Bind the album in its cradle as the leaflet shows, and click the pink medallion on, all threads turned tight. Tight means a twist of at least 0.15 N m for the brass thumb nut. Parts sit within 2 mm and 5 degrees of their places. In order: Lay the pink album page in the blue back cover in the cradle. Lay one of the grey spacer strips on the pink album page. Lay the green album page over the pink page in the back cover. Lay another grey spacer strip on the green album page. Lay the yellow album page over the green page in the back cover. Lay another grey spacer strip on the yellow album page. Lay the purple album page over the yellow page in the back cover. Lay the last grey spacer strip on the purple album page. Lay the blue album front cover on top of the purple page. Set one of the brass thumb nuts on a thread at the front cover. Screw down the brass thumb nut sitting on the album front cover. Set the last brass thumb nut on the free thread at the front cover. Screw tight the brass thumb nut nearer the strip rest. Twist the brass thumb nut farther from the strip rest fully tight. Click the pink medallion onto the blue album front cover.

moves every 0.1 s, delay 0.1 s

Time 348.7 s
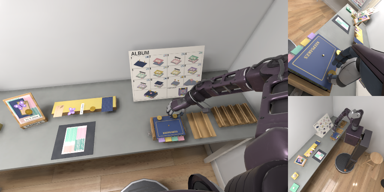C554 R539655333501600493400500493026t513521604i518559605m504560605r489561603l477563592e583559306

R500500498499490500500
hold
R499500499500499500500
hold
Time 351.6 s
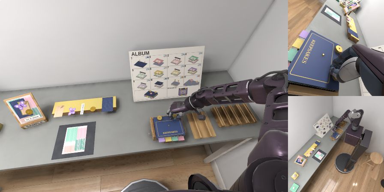C554 R539661332498600491402500519000t516538601i518545604m503552605r489550603l476548592e588567301

Rt497481504i500514502m500509500r500511499l499511500
R501499499t497480504i500513502m500509500r500510500l500511500
R501499501t498484502m500507500r500507500l500508500
R501499504t499494500m500503500l501505500
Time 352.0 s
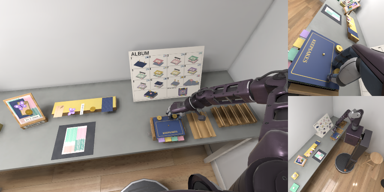C554 R539661332498600492402500520025t513521604i518559605m503560605r489560602l476559592e588566301

R500499506
R500500506m500499500
R500500503
hold
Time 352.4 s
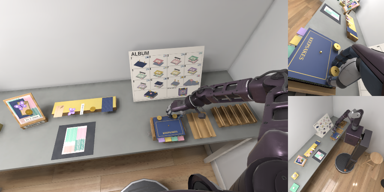C554 R539661334499600492402500519030t513518604i518560606m503561605r489561602l477562592e587566302

R499499499
hold
R499499499500497500500
R499499496500482500500
R499499494500470500500t500505501i500494500m500495501r500494500l500495500
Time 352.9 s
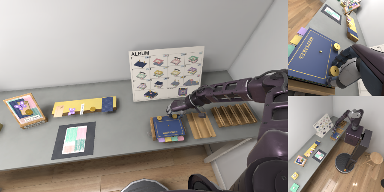C554 R539661334499600492401500515030t512518604i518560606m503560605r489561602l477563592e587566302

R499500495500476500500t500511501m500490501r500489500l500490500
Rt500510500i500494500m500495500r500495500
R499499499500498500500t500506500i500494500m500494500r500494500
Rt501509497i500495498m500496498r500495500l500495500
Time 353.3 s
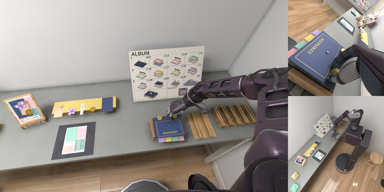C554 R540661333501600492401500488018t513524605i518554606m503555606r489554602l477554592e584568304

Rt502523491i500488496m501491497
Rt504534482i499484492m501488494
Rt502529486i499488495
R499499500500502500500m500485493r501494497l500498500
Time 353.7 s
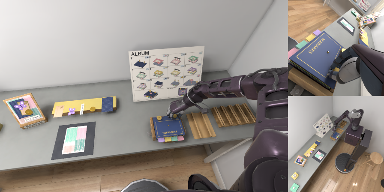C554 R539661333501600492401500488004t516533602i517544602m503555606r489550603l476550592e583568304

R499500500500512500500t500518490m500489496r501494498
R499500501500523500500t499512493r501496499
R500500501500529499500t499509496i500491497m501493498r500498500l501498500
R501499501500528499500t498504499i501492498m501494498
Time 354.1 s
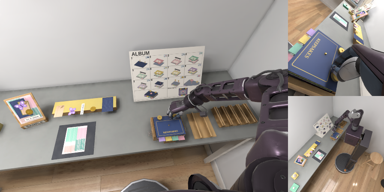C554 R539661333499600491400499508000t516543598i517548604m503549605r490547602l476548592e586568303

R502500501500518500500t499500500i501493498m501495498
Rt497486505i501501501m500501500r500503500l500504500
Rr501503499
R503500501l500505499
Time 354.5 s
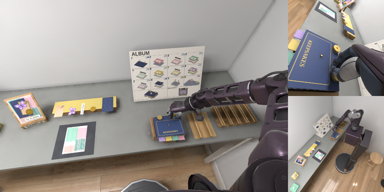C554 R538661333497600491404500528000t516539601i518549605m504551606r489550603l477548592e589566301

Rt495487504
R500500499501501499500t494486504m500498499l500502500
R497500497t495484502i500506500m500503499r500505500l500507500
R497500495t497481500i500511500m499509499r500507500l500509500
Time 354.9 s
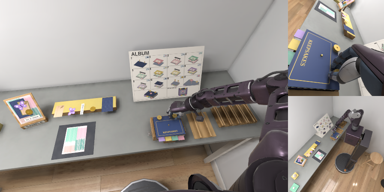C554 R538661332497600492404500529012t513526605i518550605m503552606r490552602l477552592e589566301

R497499495t499486499m499511499r500509500l500509500
R499498496t501497499m500507500l500506500
R501499498t502504500m500501500
R502500501t502506500
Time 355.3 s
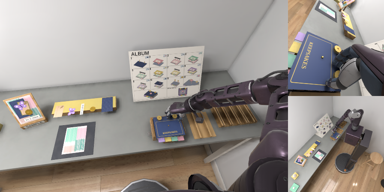C554 R538661331497600492404500529035t511514604i518561605m503562605r490561602l477562592e589565300

R503500504
R502499507
R502500508
hold
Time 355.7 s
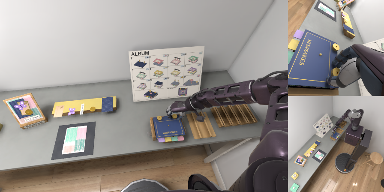C554 R539661333497600492404500529031t513518605i518561605m503561605r490562602l477563592e589566300

hold
R499499499
hold
R499498500
R499494500
R499490499
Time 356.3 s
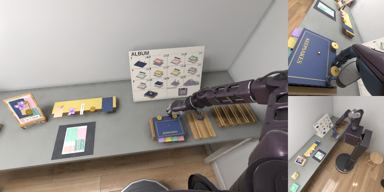C554 R539661334497600492404500529030t513518605i518561605m503561605r490562602l477563592e589566301

R499488499
R499488499
hold
R500497499
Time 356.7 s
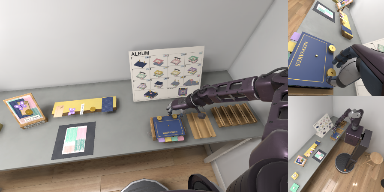C554 R539656334497600492404500529030t513518605i518561605m503561605r490562602l477563592e590562301

hold
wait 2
Rt500497501i500504501m501502501r500499500
Rt500489502i501513502m501509502r500490496l501495499
Rt500479501i501520501m501519502r501478482l504480492
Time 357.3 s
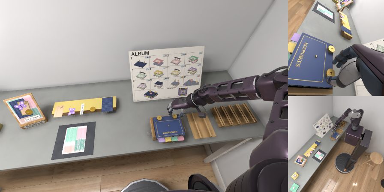C554 R539656334497600492404500529031t513517605i518561606m503561605r490561602l477563592e590562300

Rt500476498i502523498m502524500r501474465l505472477
Rt500482497i501516497m502520498r501483461l504477464
Rm501512498r500493472l502488469
Rr501499487l500498481
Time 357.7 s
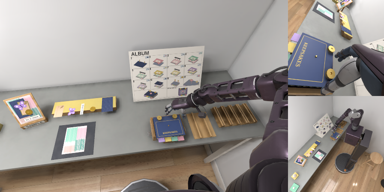C554 R539656334497600492404500529079t512494605i520586605m505585606r491534569l482535570e590562300

Rl500500493
R498499499500499500500t500505501i500495501m500494500r500501498l500501496
R496499499500494500500t500511501i500488501m500488500r500501499
R494499499501488501500t500514501i500487501m500488500
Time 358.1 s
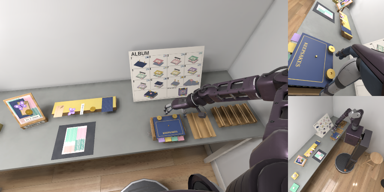C554 R539656334497600492404500529081t513491604i520587605m505589605r492533556l482533551e590562300

R491500499501482501500t500512500i500489500m500488500
R489500499501478500500t500511500i500490500m500488500
R489499499501477500500t500512500i500490500m500488500
R489499498502477501500t500512500i500490500m500488500
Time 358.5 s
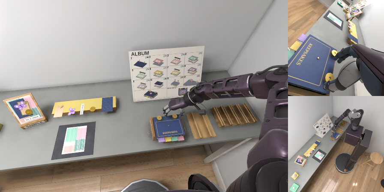C554 R536656334498600492400499506054t513506605i520572606m505573605r491534556l482533550e586564303

R489499498502477501500t500504500i500500499m500498500
R489500498501476500500t501518496i500492498m500491497r500500498l501500499
R489500498501477500500t500503499i500496499m500497499r500500499l501500500
R489499498501477501500t501518495i499487498m500489497r500500498l500500499
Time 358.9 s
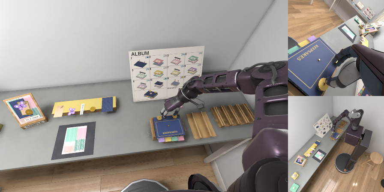C554 R532656334500600494404498472034t513517604i520565605m505563605r492534555l482533550e580566308

R489499498501476501500t500494502i500500501m500501502r500500501l500500501
R489499498502476500500t501508499i500497500m500497500r500500499l500500499
R488499498502477500500t499490502i501505501m500505502r500500501l500500501
R489499498501477501500r500500501
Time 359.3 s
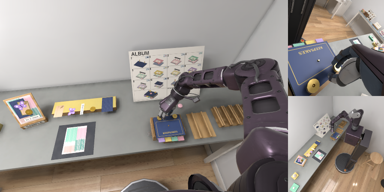C554 R527656333501600497421498438019t513526603i519558605m505558604r492534554l482533549e570567313

R489500498501477501500m500503501
R489500498501477500500
R489499498502476500500
R489499498502477501500
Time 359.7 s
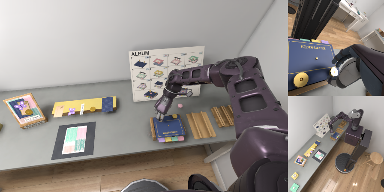C554 R523656333500600498443498418030t512518604i520561605m505561605r492534556l482533550e563569316

R491499498501481501500
R493499499501486500500
R496499499501492500500
hold
